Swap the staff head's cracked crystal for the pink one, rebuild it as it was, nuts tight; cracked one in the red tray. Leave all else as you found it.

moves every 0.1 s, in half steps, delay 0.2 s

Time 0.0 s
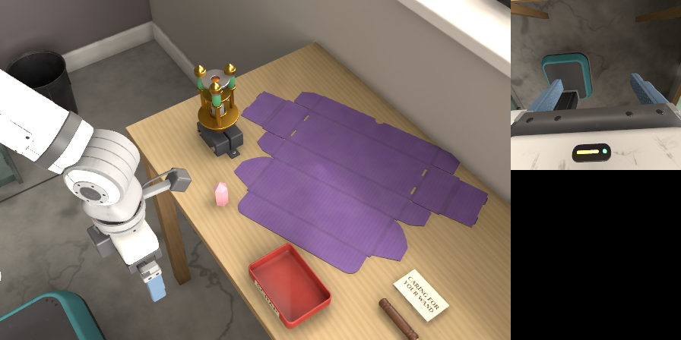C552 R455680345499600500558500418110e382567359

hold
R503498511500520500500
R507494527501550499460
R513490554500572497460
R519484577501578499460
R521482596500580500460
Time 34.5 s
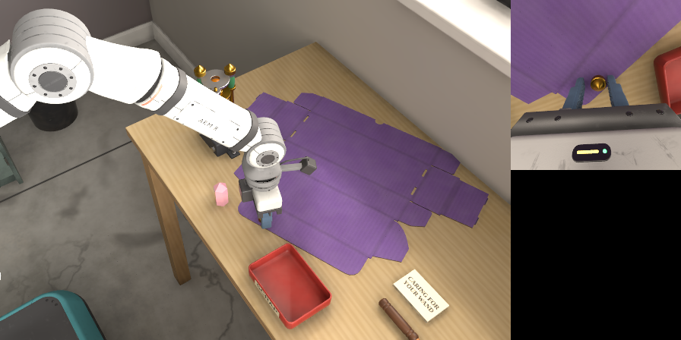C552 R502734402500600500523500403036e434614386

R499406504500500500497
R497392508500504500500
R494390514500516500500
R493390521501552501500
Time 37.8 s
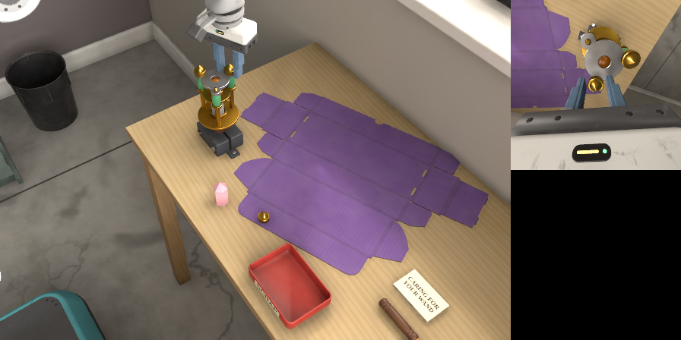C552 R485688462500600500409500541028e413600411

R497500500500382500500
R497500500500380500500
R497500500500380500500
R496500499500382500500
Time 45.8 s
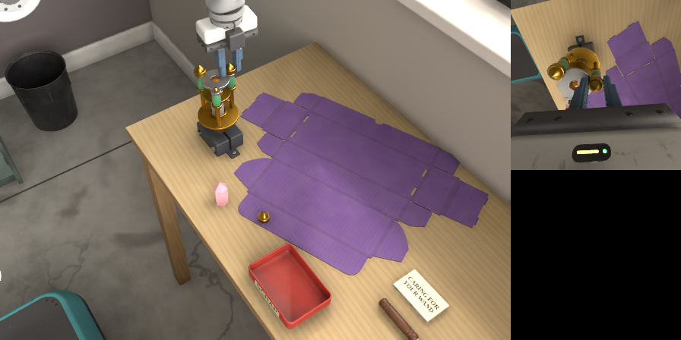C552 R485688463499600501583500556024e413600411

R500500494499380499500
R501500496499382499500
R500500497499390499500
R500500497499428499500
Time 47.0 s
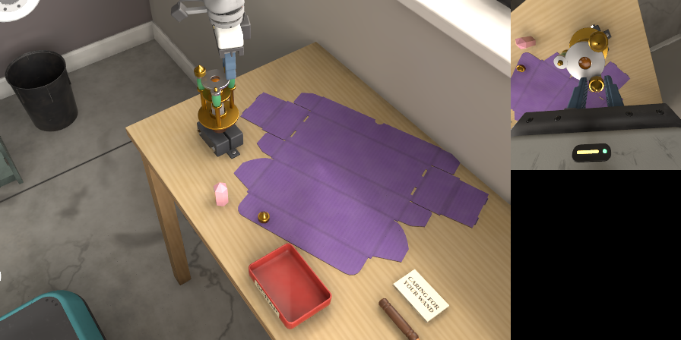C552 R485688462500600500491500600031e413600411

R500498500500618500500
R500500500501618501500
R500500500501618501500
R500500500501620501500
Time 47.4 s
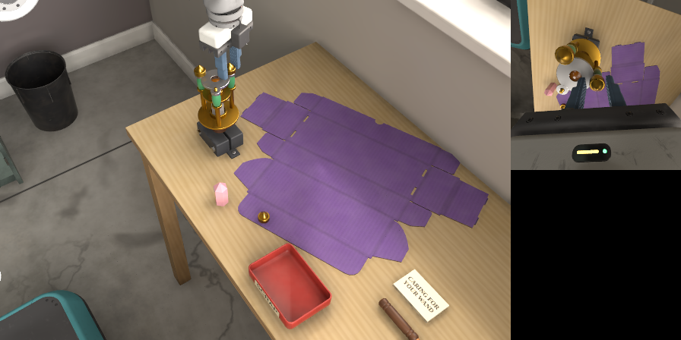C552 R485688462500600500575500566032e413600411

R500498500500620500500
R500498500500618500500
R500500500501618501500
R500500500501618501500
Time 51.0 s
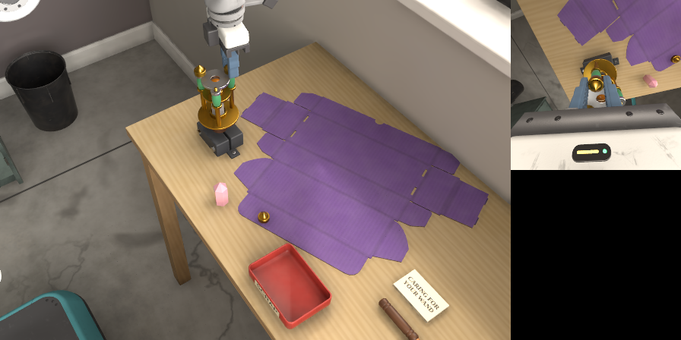C552 R486688462500600501548501412024e413600411

R497500494497382497500
R497500494497382497500
R497498494497382497500
R497498494499382499500
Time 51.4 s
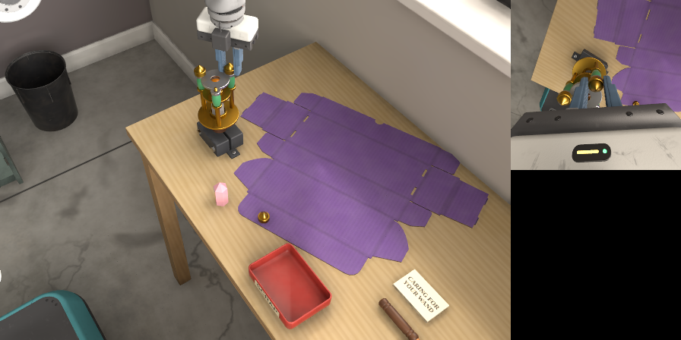C552 R486688463500600501597501477024e413600411

R499498493499382499500
R500498494497382497500
R500498494497380497500
R500498494497380497500
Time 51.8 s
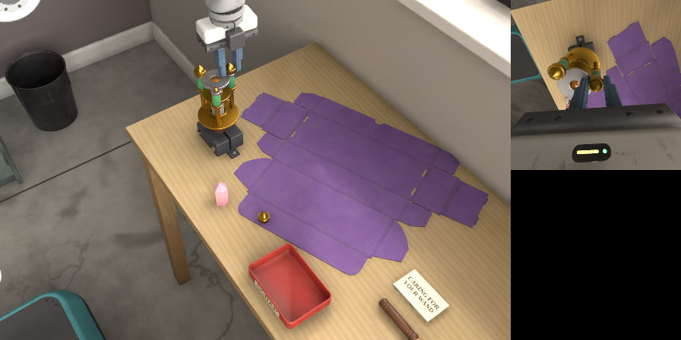C552 R485688463499600501583500556024e413600411

R500498494499382499500
R501498496499382499500
R500498497499390499500
R500498497499428499500
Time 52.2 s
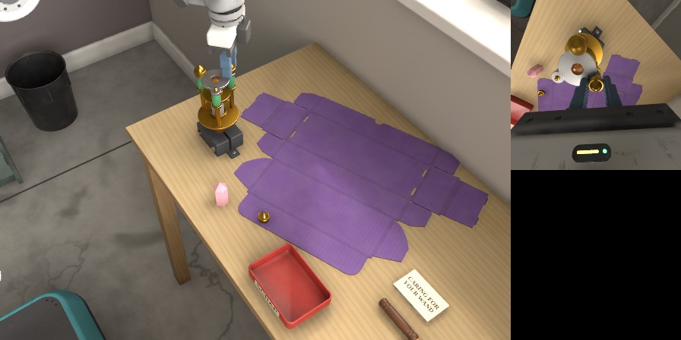C552 R485688462499600500503500600024e413600411

R500500497499470499500
hold
hold
R500500497500548500515
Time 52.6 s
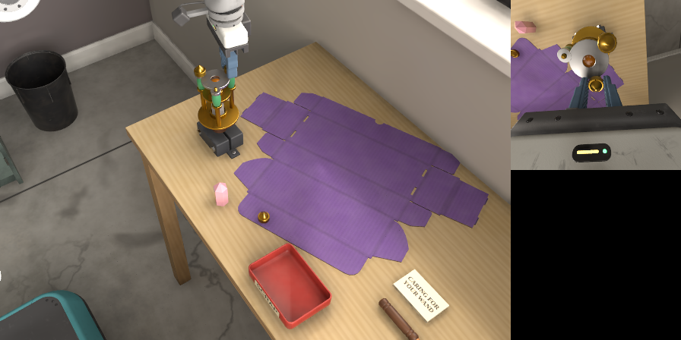C552 R485688462499600500462500592024e413600411

R500500497500594500508
R501498499500618500500
R500498500500618500500
R499500501500618500500
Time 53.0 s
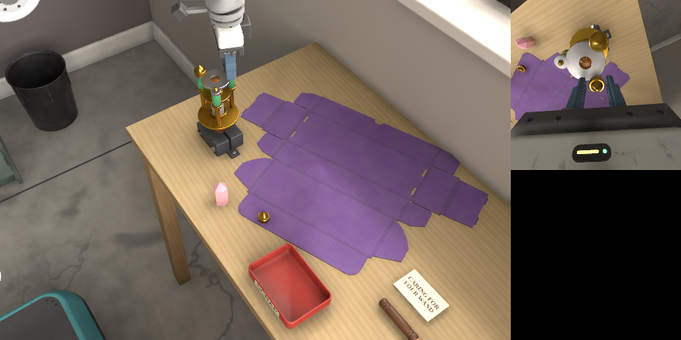C552 R485688462499600500491500600036e413600411

R500500500500618500500
R500500500500618500500
R500500500501618501500
R500500500501618501500
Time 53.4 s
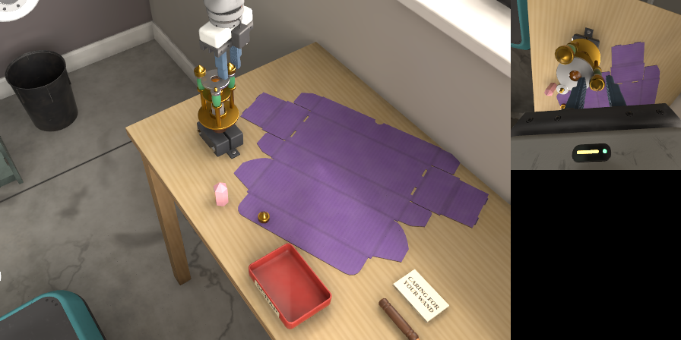C552 R485688462500600500568500573032e413600411

R500498500501618501500
R499498499500618500500
R499498499500618500500
R500500500501618501500
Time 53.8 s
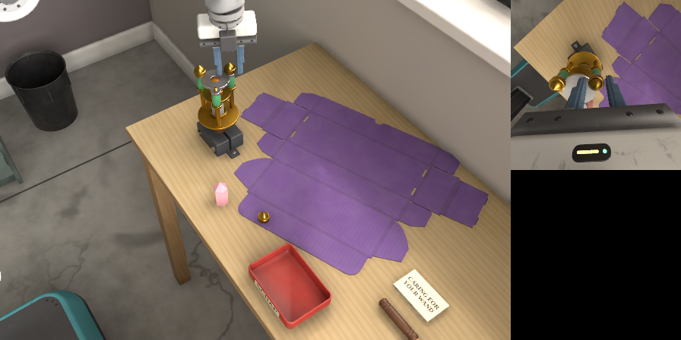C552 R485688462500600500599500489032e413600411

R500500500501618501500
R500500500501620501500
R499498501501618501500
R500500500501618501500
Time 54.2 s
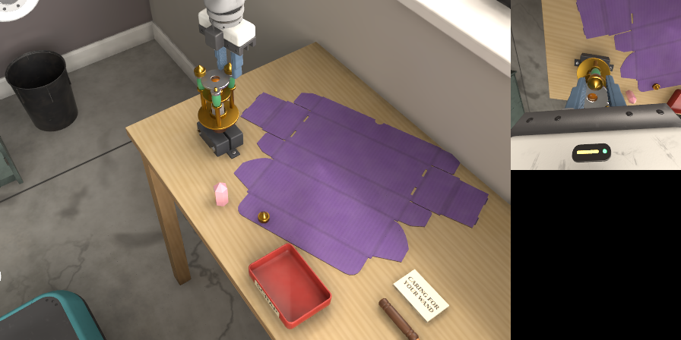C552 R485688462500600500567500426032e413600411

R500500500500618500500
R499500499500618500500
R497498500501618501500
R500500500501618501500
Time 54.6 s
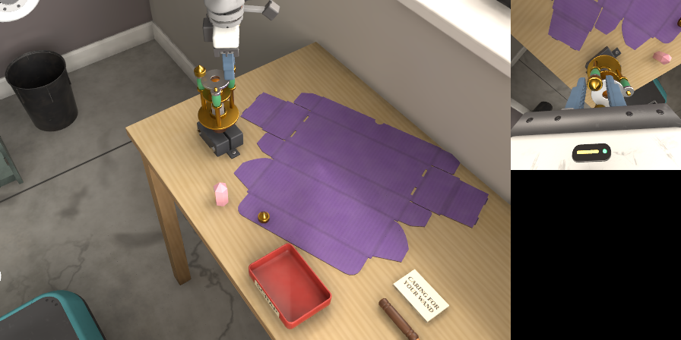C552 R485688462500600500489500401032e413600411

R501500499501620501500
R500500500500618500500
R500498500500618500500
R500498500501618501500
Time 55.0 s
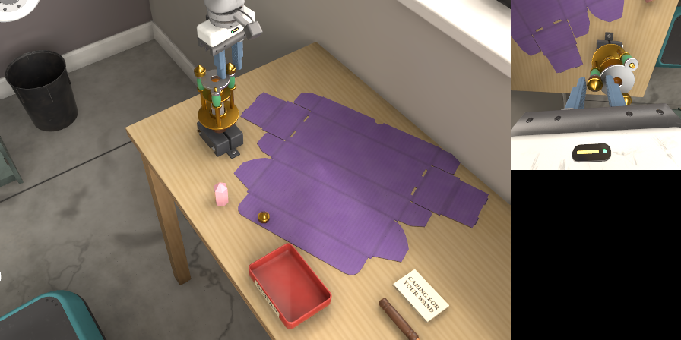C552 R485688462500600500419500441032e413600411

R500500500501618501500
R499500499500618500500
R499500501500604500485
R500498500500526500500
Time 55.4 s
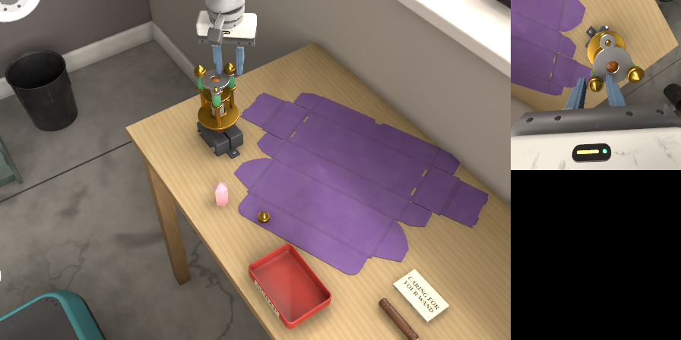C552 R485688462500600500405500530032e413600411

R500498500500440500500
R500500500499392499500
R500500500499382499500
R499500499500382500500
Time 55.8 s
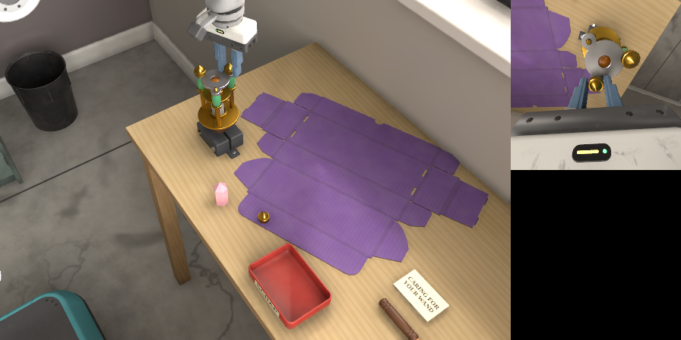C552 R485688462500600500409500542025e413600411

R497498500500382500500
R497498500500382500504
R497498500500380500500
R496498499499380499500
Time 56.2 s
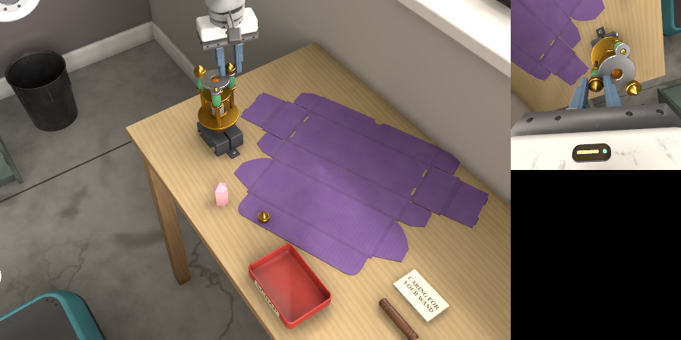C552 R486688462500600500412500452024e413600411

R496498499499382499500
R496498499499382499500
R496498499499382501500
R494498497497382500500
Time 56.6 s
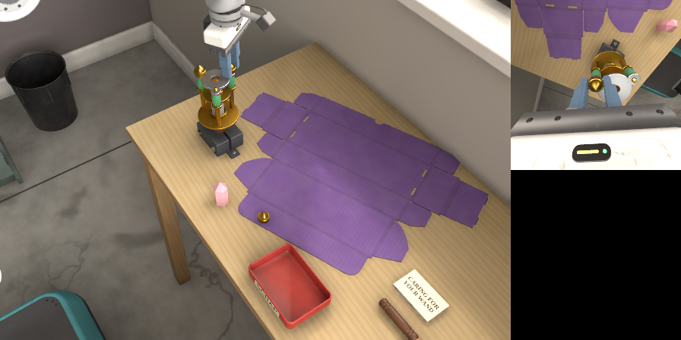C552 R486687462500600500477500403024e413600411

R494498497499382499500
R496498496497380500500
R496500496497380500500
R496500496497382500500
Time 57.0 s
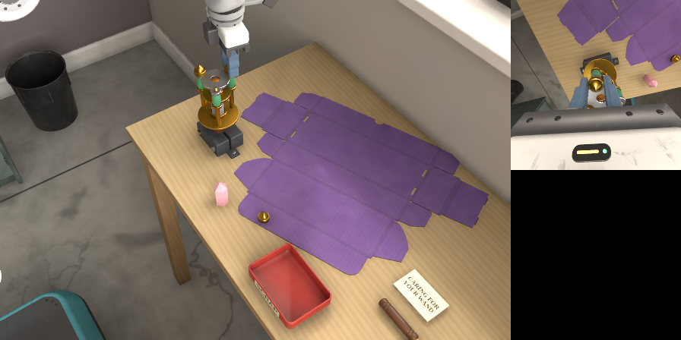C552 R486687462501600501557500418024e413600411

R497500494497382500500
R497500494499382499500
R497500494497382497500
R497500494497382497500
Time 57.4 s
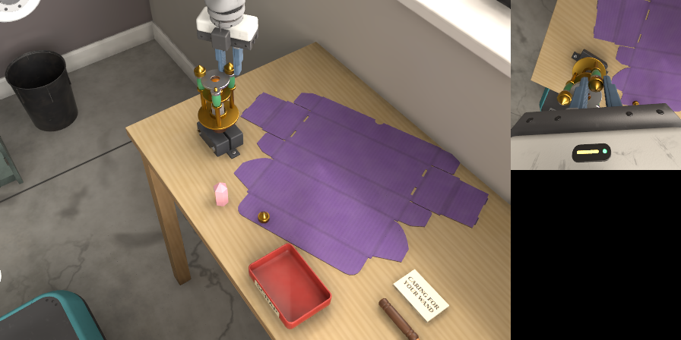C552 R486687463500600501597501477024e413600411

R499498493497382497500
R500498494499382499500
R500498494499382499500
R500498494497382497500
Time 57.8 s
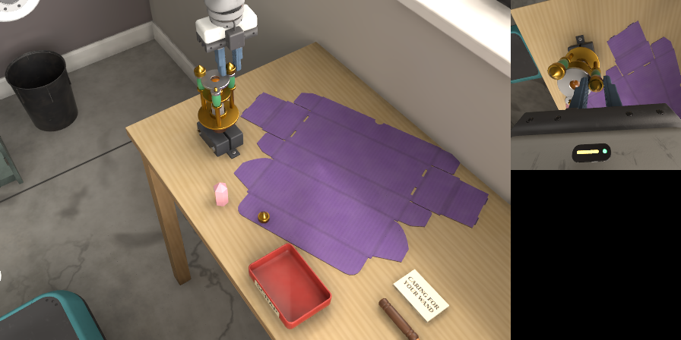C552 R485687463500600501576500565024e413600411

R500498494497380497500
R501498496499380499500
R500498497499390499500
R500498497499428499500
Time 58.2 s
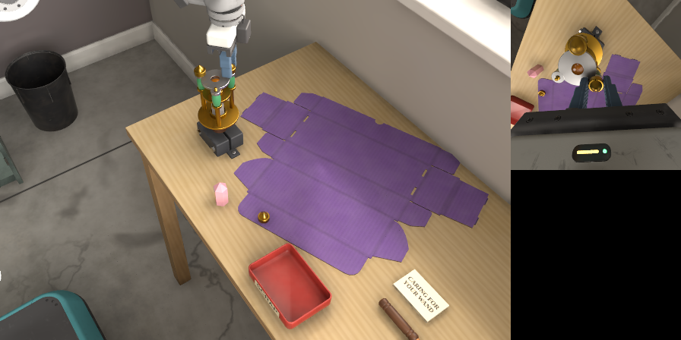C552 R485687462500600500514500599024e413600411

hold
hold
R500500497500500500500
hold
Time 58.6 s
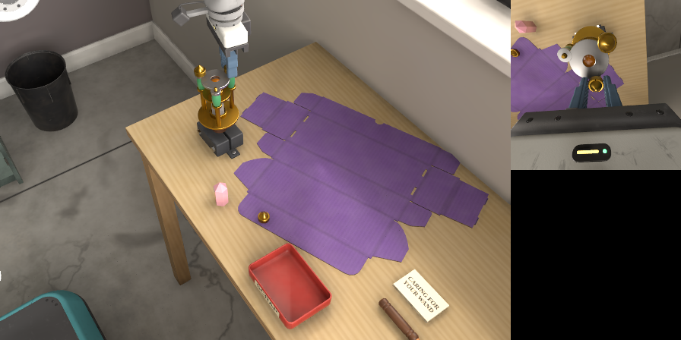C552 R485687462500600500462500592024e413600411

hold
R500500500
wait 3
R501500499500546500514
R500500497500592500508
R500500497500618500500
R500498500500618500500
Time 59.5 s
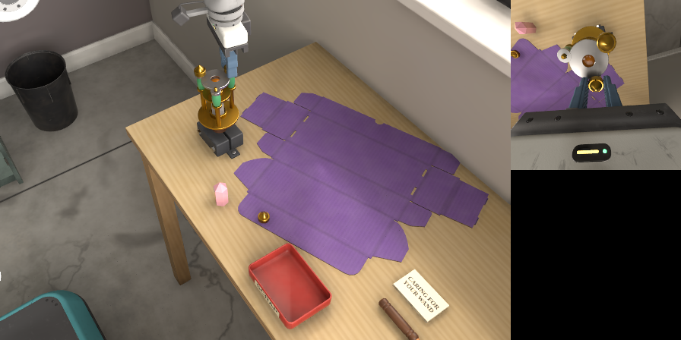C552 R485687462500600500471500596024e413600411

R500498500500618500500
R500500500501618501500
R500500500501618501500
R500498500500618500500
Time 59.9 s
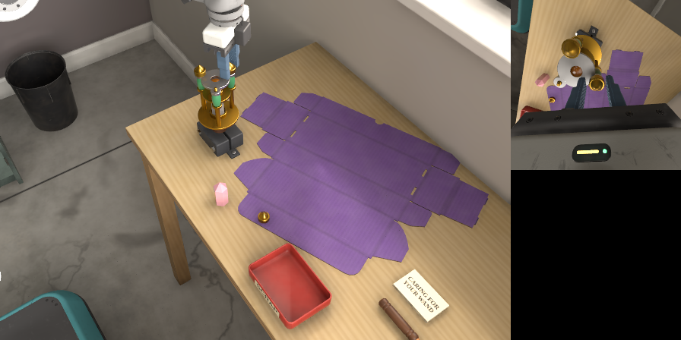C552 R485687462500600500551500586032e413600411

R500498500500618500500
R497500500501618501500
R499500499501618501500
R500500500501618501500
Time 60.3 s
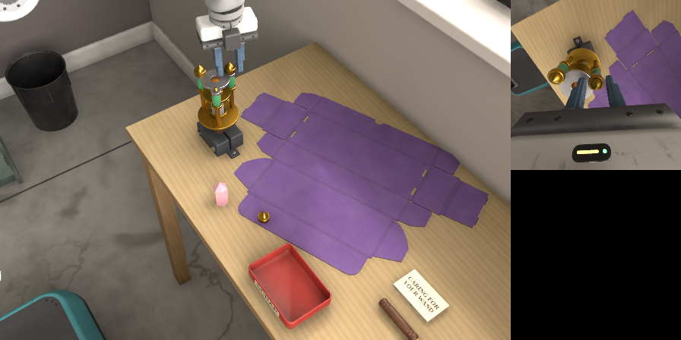C552 R485687462500600500598500520032e413600411

R500498500500618500500
R500500500500618500500
R500500500501618501500
R500500500501620501500
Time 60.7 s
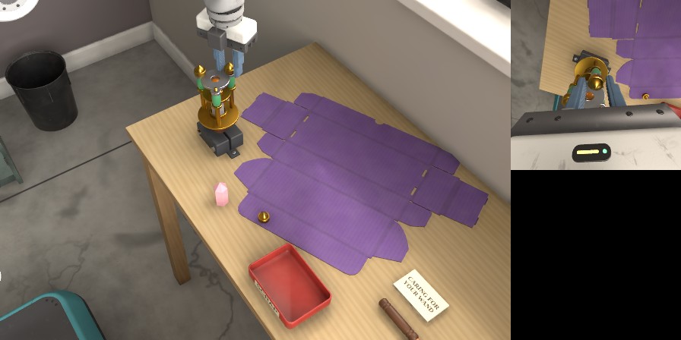C552 R485687462500600500574500433032e413600411

R500498500501620501500
R500498500500618500500
R499500499500618500500
R499500499501618501500
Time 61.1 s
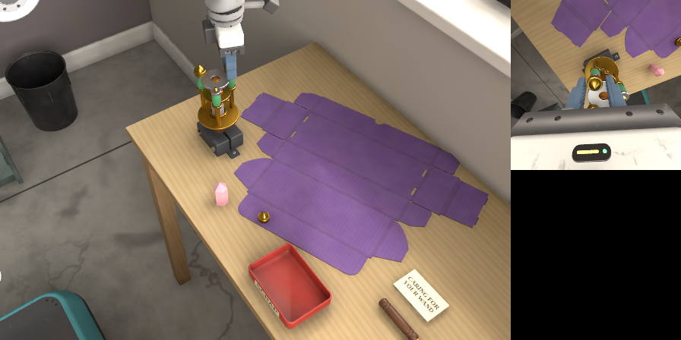C552 R485687462500600500510500401032e413600411

R500500500501618501500
R500498500501618501500
R500500500500618500500
R500498500500602500485
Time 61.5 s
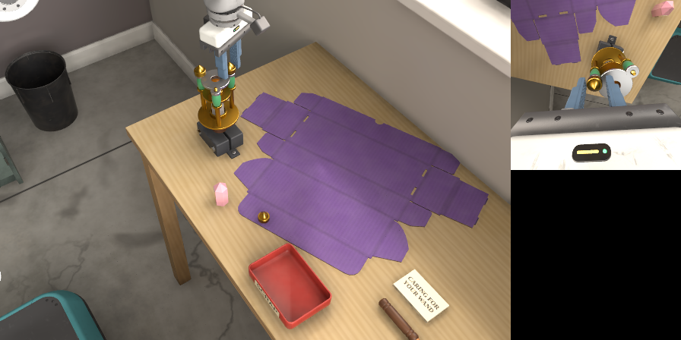C552 R485687462500600500433500425032e413600411

R500500500500526500500
R500500500500440500500
R499500499500392500500
R499498499500382500500
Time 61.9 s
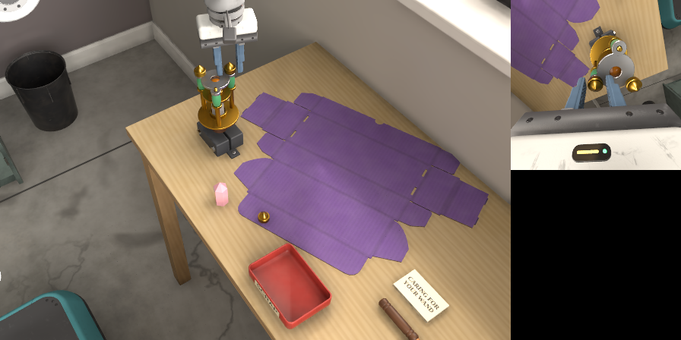C552 R485687462500600500405500469032e413600411

R500498500499382499500
R496498499499382499500
R496498499500382500500
R496498499499382501500
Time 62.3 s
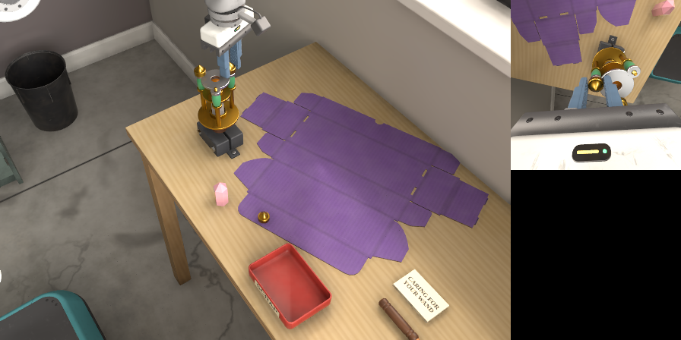C552 R486687462500600500449500414025e413600411

R494498497497382500500
R494498497497382500500
R496498496497382500500
R496498496497382500500
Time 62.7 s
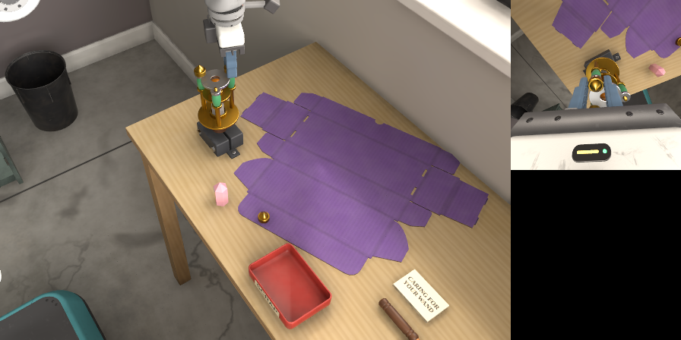C552 R486687462500600501529500404025e413600411

R496498496497382500500
R497498494497382500500
R497498494497380500500
R499498496499380499500
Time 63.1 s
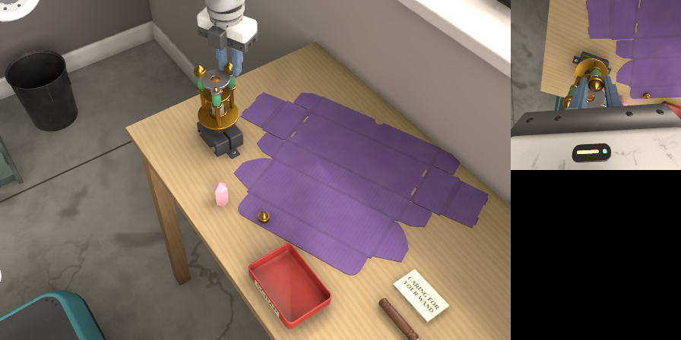C552 R486687462500600501590500457025e413600411

R499498499499382499500
R499498499499382499504
R497498500499382499500
R496498499499382499500
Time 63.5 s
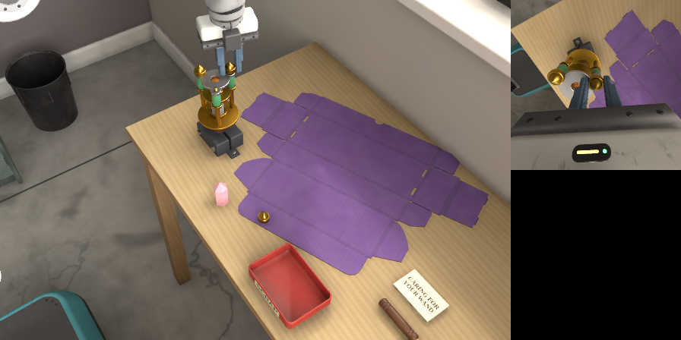C552 R486687462500600500588500548024e413600411

R496496499499382499500
R497494497499382499500
R497494497500382500500
R497494497500388500500
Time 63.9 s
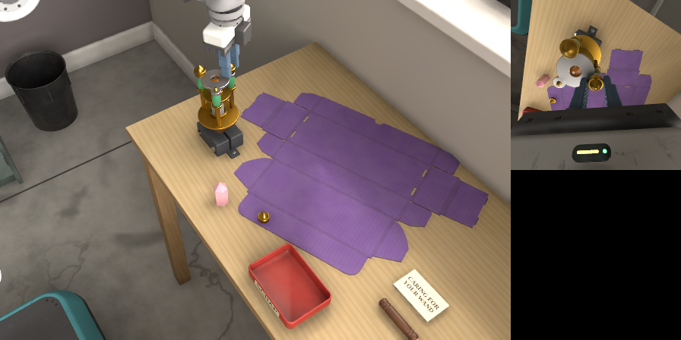C552 R486687462500600500534500594024e413600411

R497494497500428500500
R496496499499470501500
R497496497
hold
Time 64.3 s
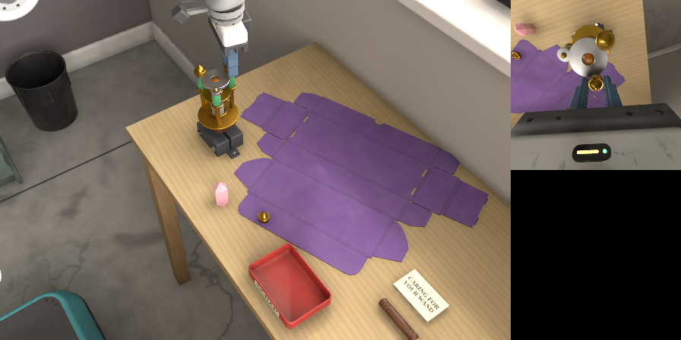C552 R486687462500600501464500593024e413599411

R500496500500508500500
R500482497501540499500
R503466494501574499500
R512464478500594500500
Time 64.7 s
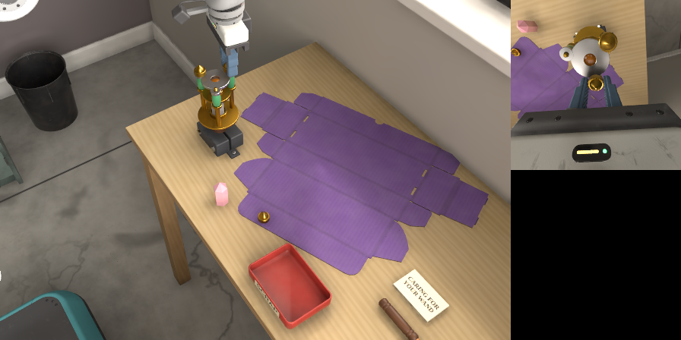C552 R485686462500600500465500594024e413599410

R522478459499598501500
R536506437501598501500
R545532420501596501500
R549552413500596500500
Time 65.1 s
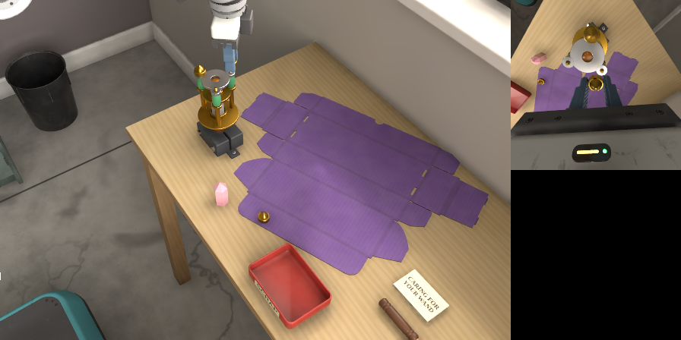C552 R488680458500600500521500598024e413598408

R549562416500598500500
R546568419500598500500
R545570420500598500500
R543574421500598500500
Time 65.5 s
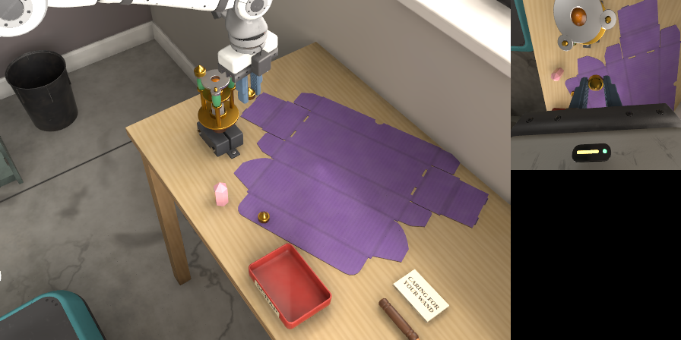C552 R497689441500600500578500562024e419600401

R542576423500598500500
R541578424500596500500
R541580427500596500500
R541582430500598500500
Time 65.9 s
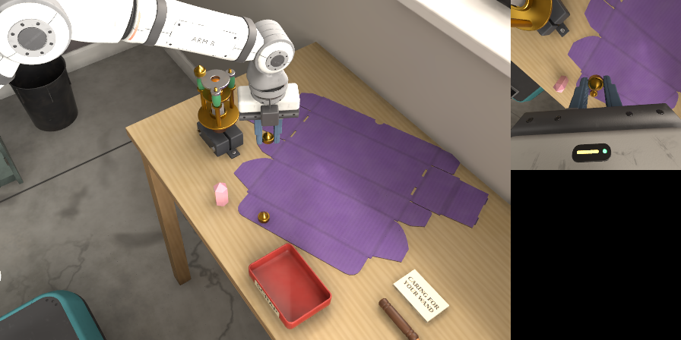C552 R506705425500600500600500498024e427607395

R538584435500598500500
R532580447500598500500
R520572461500594500500
R510550479501580499500
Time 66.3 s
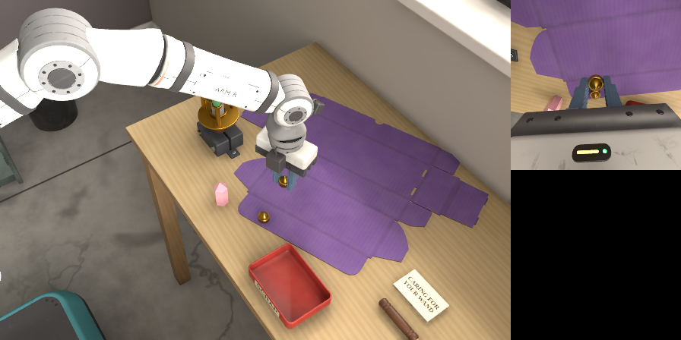C552 R514721411500600500576500435024e436618389

R503528492501560499500
R500512500500534500500
R500512500
R500512500
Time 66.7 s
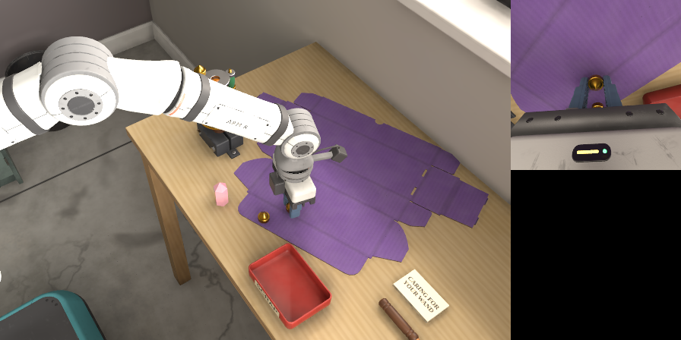C552 R517733406500600500529500404024e440626387

R500508500
hold
hold
R500504500500500500514
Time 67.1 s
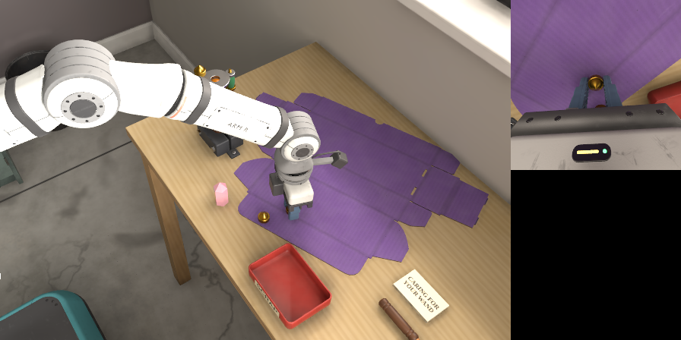C552 R517734406500600500523500403024e440627387

R500502500500500500513
hold
hold
hold
hold
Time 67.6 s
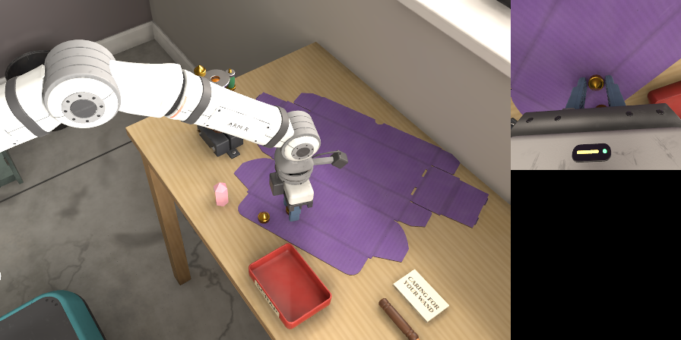C552 R517734406500600500523500403035e440627387

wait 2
R500484500500522500500
R499462501500546500500
R490430510501560499500
R477412522500562500497
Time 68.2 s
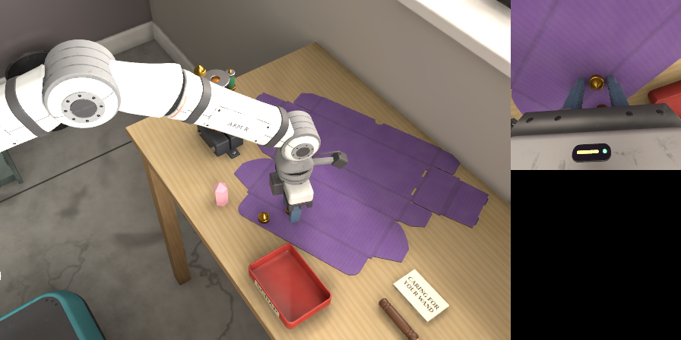C552 R517734406500600500518500402037e440627387

R466404539500560500500
R455410552501560501500
R448414562501560501500
R444418566501560501500
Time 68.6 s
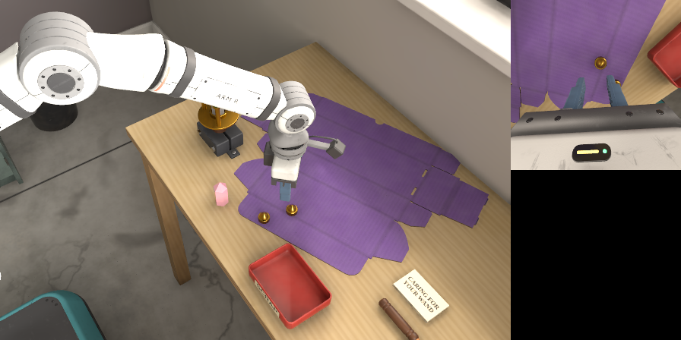C552 R513718410500600500476500403034e434615388

R441424569500560500500
R440428570501560501500
R438432571501560501500
R437434573501560501500
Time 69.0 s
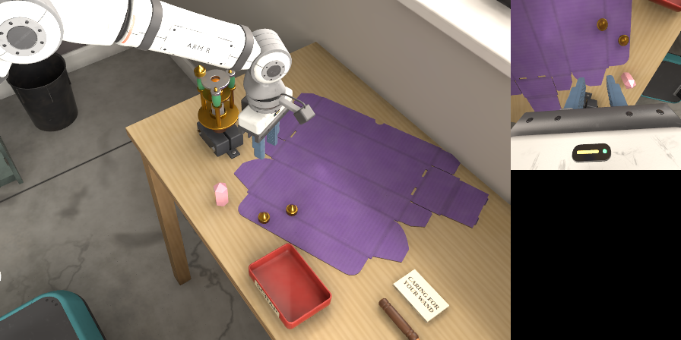C552 R502701423501600500438500422034e424601393

R434436575501560501500
R434440575501562501500
R432444577501562501500
R432448577500560503500
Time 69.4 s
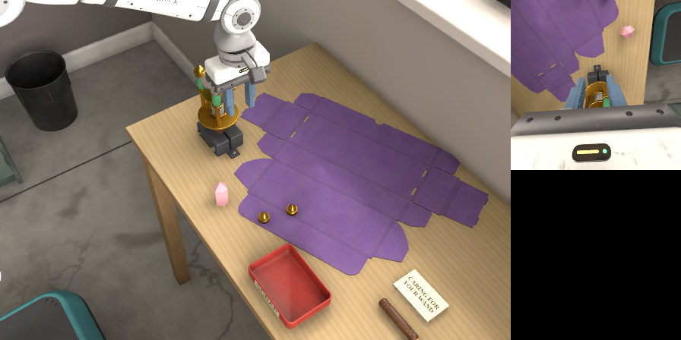C552 R488686440500600500409501459034e411591400

R434456575500560503500
R442470570500560500500
R458494549500560500500
R476516529501560501500
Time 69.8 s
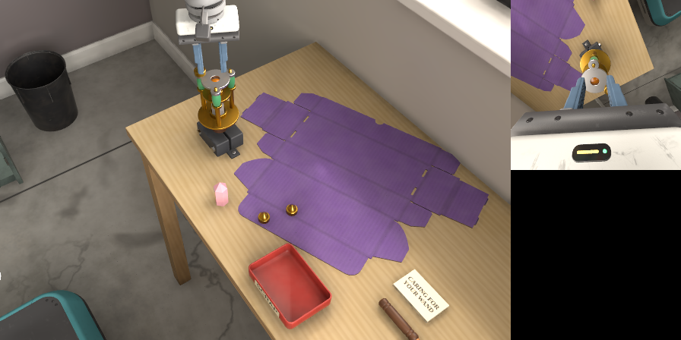C552 R476677453500600500400500496034e404587404

R490540513501562501500
R496554504501560501500
R499552501500552500500
R501538499500540500500
